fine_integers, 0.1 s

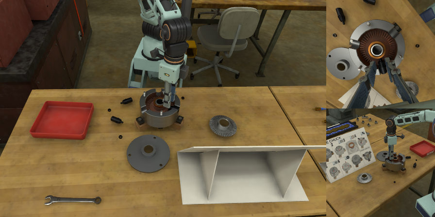R 480 136 1000, 0 0 -100, -96 28 0, 28. Base. Camera 1079 175 1583, -68 -7 -73, -16 99 6
47984,13550,100006,18795,-25133,-27,2772,0,0,0

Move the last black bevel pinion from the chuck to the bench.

47997,13547,99678,18815,-25137,-35,2774,1,-1,0
